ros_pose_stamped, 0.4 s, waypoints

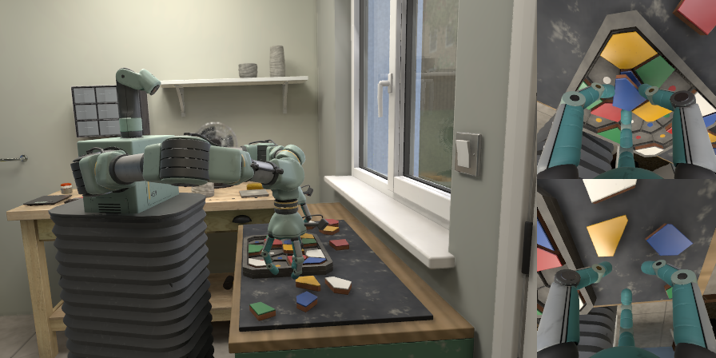R 525 -161 73, 0 0 -100, -38 -92 0, 48, tips 0 -32 147, 28 16 147, -27 16 146. L 490 159 79, 0 0 -100, 99 -12 0, 38, tips 0 28 146, 23 -13 146, -23 -14 146. Base. Camera 677 -1081 456, -20 97 -16, 98 20 -4
right_pose: {position: {x: 0.5253, y: -0.1613, z: 0.0728}, orientation: {x: -0.981, y: 0.194, z: -0.002, w: 0.001}}
right_gripper: {position: 0.0483}
right_thumb: {thumb_x: 0.0000, thumb_y: -0.0320, thumb_z: 0.1468}
right_index: {index_x: 0.0284, index_y: 0.0163, index_z: 0.1467}
right_middle: {middle_x: -0.0274, middle_y: 0.0159, middle_z: 0.1464}
left_pose: {position: {x: 0.4903, y: 0.1594, z: 0.0790}, orientation: {x: -0.748, y: -0.663, z: 0.000, w: 0.001}}
left_gripper: {position: 0.0383}
left_thumb: {thumb_x: 0.0000, thumb_y: 0.0280, thumb_z: 0.1463}
left_index: {index_x: 0.0228, index_y: -0.0133, index_z: 0.1457}
left_middle: {middle_x: -0.0232, middle_y: -0.0139, middle_z: 0.1461}
base: {forward: 0.0000, left: 0.0000, turn_left: 0.000}

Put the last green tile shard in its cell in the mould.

right_pose: {position: {x: 0.4954, y: -0.2554, z: 0.0676}, orientation: {x: -0.987, y: 0.163, z: -0.001, w: -0.002}}
right_gripper: {position: 0.0477}
right_index: {index_x: 0.0281, index_y: 0.0160, index_z: 0.1467}
right_middle: {middle_x: -0.0267, middle_y: 0.0164, middle_z: 0.1464}
left_pose: {position: {x: 0.4744, y: 0.0594, z: 0.0787}, orientation: {x: -0.745, y: -0.668, z: 0.000, w: -0.001}}
left_gripper: {position: 0.0233}
left_thumb: {thumb_x: 0.0000, thumb_y: 0.0179, thumb_z: 0.1427}
left_index: {index_x: 0.0112, index_y: -0.0064, index_z: 0.1407}
left_middle: {middle_x: -0.0106, middle_y: -0.0063, middle_z: 0.1409}
base: {forward: -0.0001, left: -0.0001, turn_left: 0.000}
